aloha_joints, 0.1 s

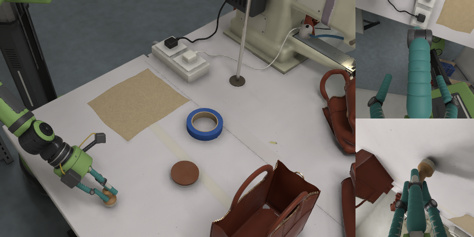R joints 66 96 -108 75 161 -13 25, 399 -673 55, 68 -14 -72, -71 15 -69, 22. L joints 129 5 -104 64 -51 98 -123, 477 -5 413, 0 0 -100, 0 -100 0, 102. Torso joints 700. Camera 629 -1184 935, -7 66 -75, 100 9 -1
[2.248, 0.090, -1.820, 1.125, -0.890, 1.716, -2.143, 1.00, 1.146, 1.675, -1.888, 1.310, 2.805, -0.229, 0.437, 0.21, 0.700]

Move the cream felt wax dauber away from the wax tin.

[2.248, 0.090, -1.820, 1.125, -0.890, 1.716, -2.143, 1.00, 1.188, 1.659, -1.948, 1.292, 2.885, -0.224, 0.362, 0.17, 0.700]
